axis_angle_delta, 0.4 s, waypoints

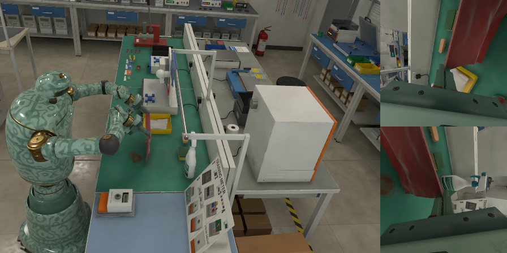R 573 -5 1026, 77 0 -63, 63 -2 77, 2. L 574 217 1021, 77 -1 -64, -64 1 -77, 2. Base. Camera 538 -1417 2107, 15 80 -58, 99 -12 9

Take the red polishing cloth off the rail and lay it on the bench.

right position: 11.6 0.0 -11.4; rotation: 0.07 1.00 0.06 4.9; gripper: 0.5
left position: 11.5 -0.1 -11.5; rotation: -0.02 1.00 0.01 4.8; gripper: 0.0
base: 0.0 0.0 0.0
